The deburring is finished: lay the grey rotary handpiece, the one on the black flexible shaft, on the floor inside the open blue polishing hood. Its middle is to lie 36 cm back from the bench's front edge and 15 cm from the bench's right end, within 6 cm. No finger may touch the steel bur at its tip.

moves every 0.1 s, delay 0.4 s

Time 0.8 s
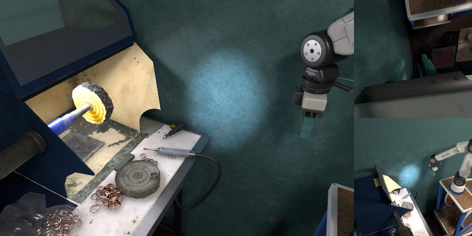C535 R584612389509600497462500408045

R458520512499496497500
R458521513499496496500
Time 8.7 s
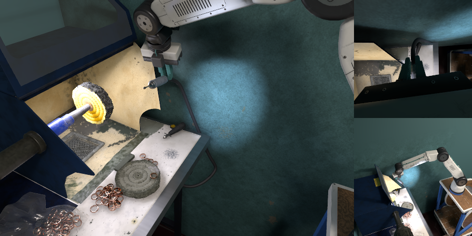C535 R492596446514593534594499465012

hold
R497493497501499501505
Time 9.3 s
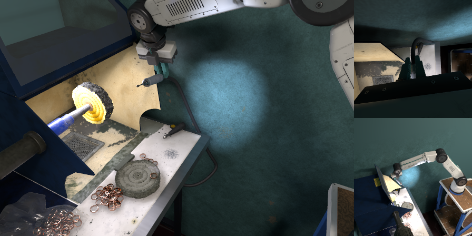C535 R491596446515593534593498464012

R486506449499514502500
R488510449498515503500
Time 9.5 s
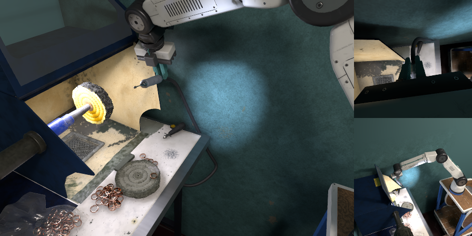C535 R489597440517593533591499459013

R491512452497516504500
R492515457496518504500
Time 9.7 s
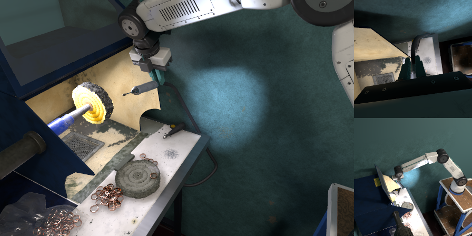C535 R486600430519593531587499450013

R491515461495518505500
R490514466494517507500
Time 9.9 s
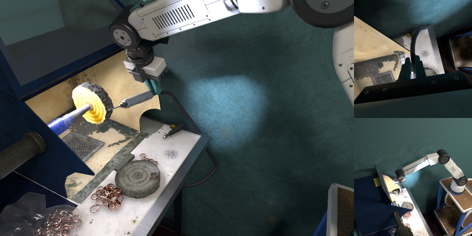C535 R485604421522593528580500440012

R489512472494517508500
R488512477494518509500
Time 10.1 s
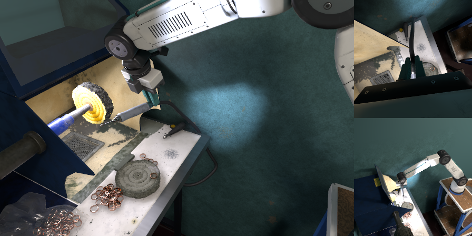C535 R484608415523594525573500432012

R487512481493518509500
R487511484493516510500
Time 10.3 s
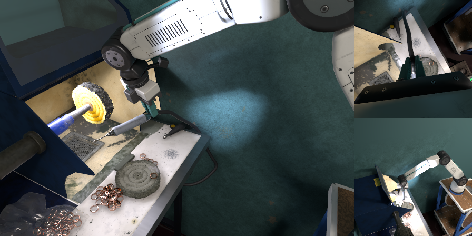C535 R483614408522596518562501421012

R487508488494514510500
R489503491495511508500
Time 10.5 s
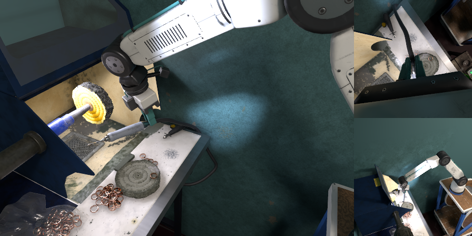C535 R482618405520597513551501414013

R491499492496507506500
hold
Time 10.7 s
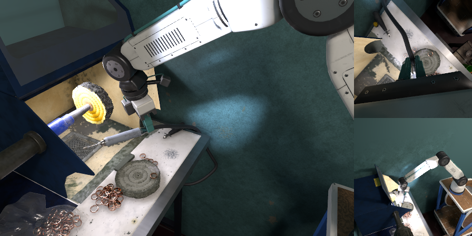C535 R481622404517598510544501410013

R494495491
hold
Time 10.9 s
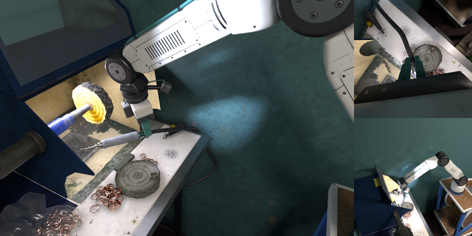C535 R480624404514599507536502407013

hold
hold
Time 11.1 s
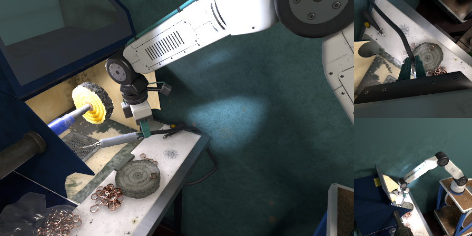C535 R479624404513599507534502406013

hold
hold
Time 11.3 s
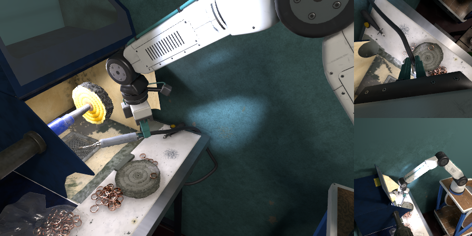C535 R479624404513599507534502406013

hold
R494501498496505503500
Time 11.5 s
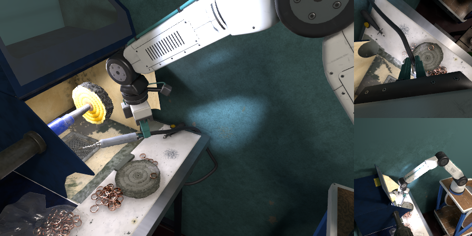C535 R479624404513599507534502406013

R493508504495510503500
R491512511494513502500
R490513517494515503500
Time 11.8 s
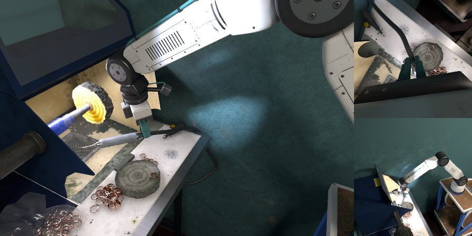C535 R479624404513599507534502406013

R487512525494516504500
R484508530496516506500
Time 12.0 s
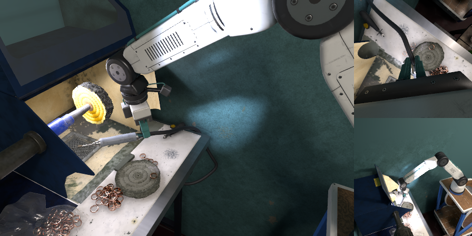C535 R478626405513599504528500404012

R480503530499515507505
R481508529502514507505
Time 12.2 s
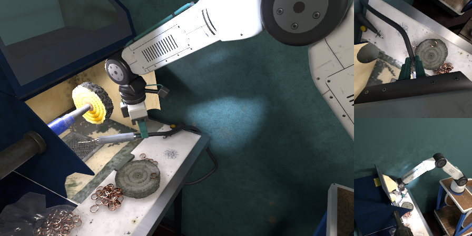C535 R476630411513599498515496401011

R488508517502508504500
hold
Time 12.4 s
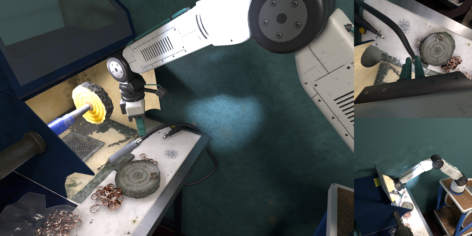C535 R473631416509599495506494400008

R501500499500501501505
R501501498500500500500
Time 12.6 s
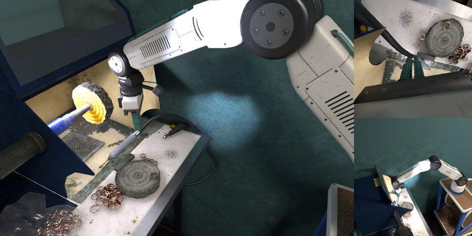C535 R468632423503600496496496400008

R500501498500500500490
hold
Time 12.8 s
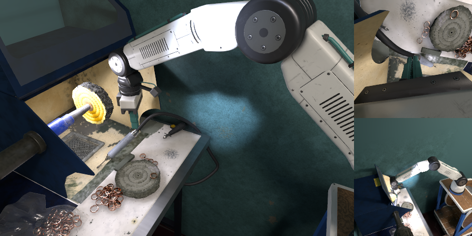C535 R467632424502600497494497400003

hold
R501500500500497499540
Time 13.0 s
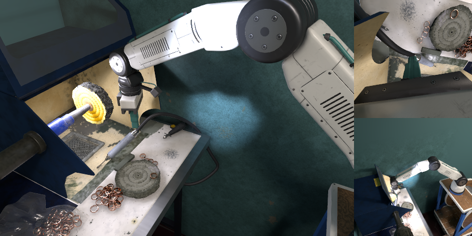C535 R467632424502600497494497400000

R501499500501493499540
R501500500501492498540
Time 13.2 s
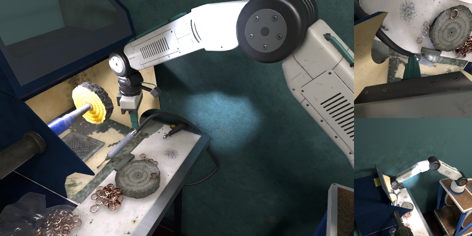C535 R467633424501600497493497400000

R502500500501492498540
R502501500501492498518
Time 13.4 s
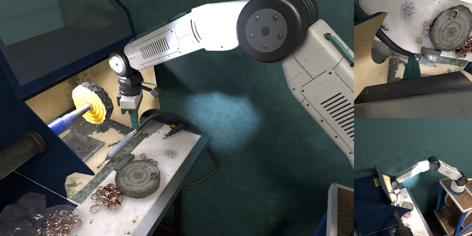C535 R467633424502600497495497400000

R502499501501493498500
R502499501501493498500
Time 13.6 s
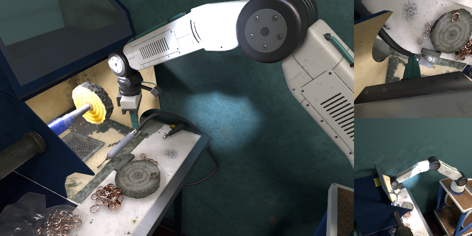C535 R468632424504600498503498400040

R503499500501493498500
R503500501502493498500
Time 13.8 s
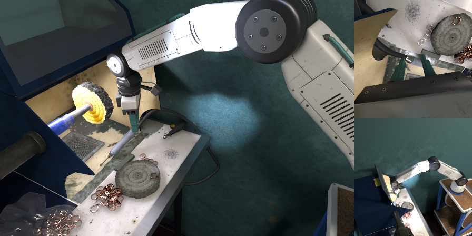C535 R468632424505600499508499400046

R503500501502492498500
R503499501502492498500
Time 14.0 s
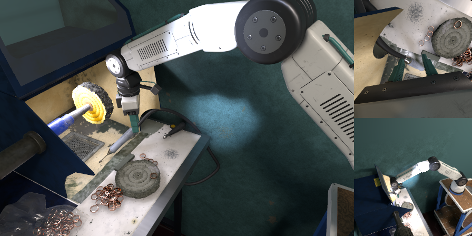C535 R468632424506600500513499401046

R503499501502493498500
R503500501502493498500
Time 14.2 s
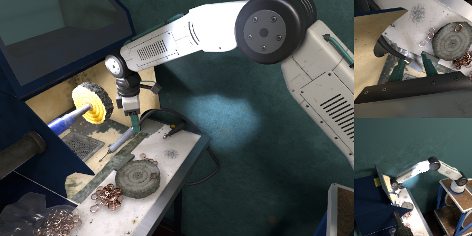C535 R468632424507600502519501402046

R503502501502493498500
R504505502503493498500
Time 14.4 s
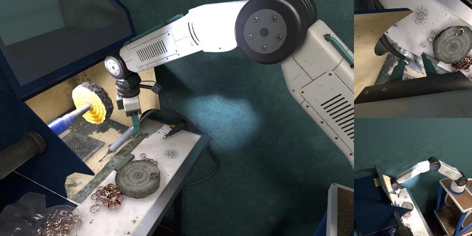C535 R469632424508600504525501403046

R505508502503493498500
R506513502502495499500
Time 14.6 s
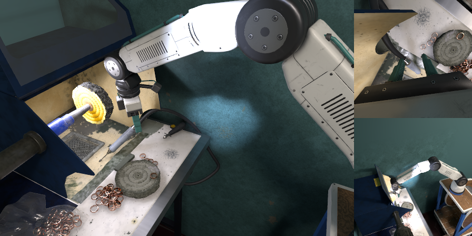C535 R469632424509599505531502405046

R506517502501497499500
R504514501
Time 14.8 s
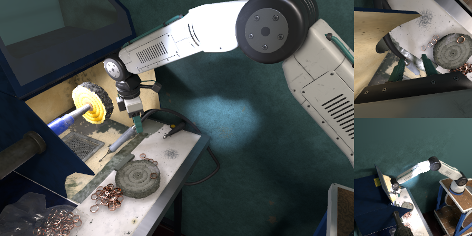C535 R470633425510599508536504407046

hold
R503504499
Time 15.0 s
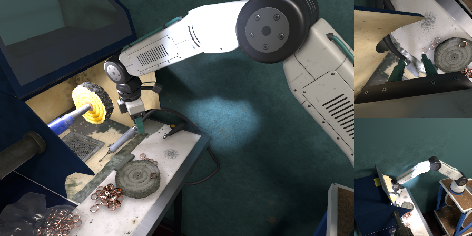C535 R471635425510599510540505409046

hold
R502503499
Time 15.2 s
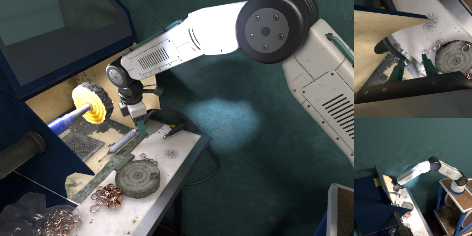C535 R471638425510599511542506409046

R500496497499503500500
R499488495499505501500
